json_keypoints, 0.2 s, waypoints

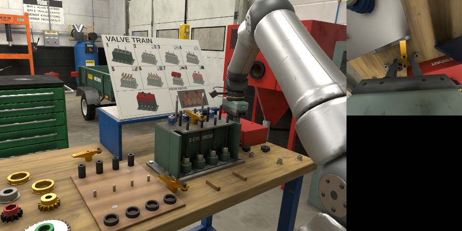R 581 -337 67, 0 0 -100, 96 -29 0, 34. Base. Camera -55 367 366, 80 -54 -26, -55 -83 4
{"arm": {"points": [581.5, -337.1, 187.4, 555.2, -328.9, 67.5, 606.7, -344.6, 67.3]}, "base": [0.0, 0.0, 0.000]}

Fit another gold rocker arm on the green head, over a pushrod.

{"arm": {"points": [580.9, -336.5, 186.7, 555.0, -328.5, 66.8, 606.5, -344.1, 66.7]}, "base": [0.0, -0.1, 0.000]}
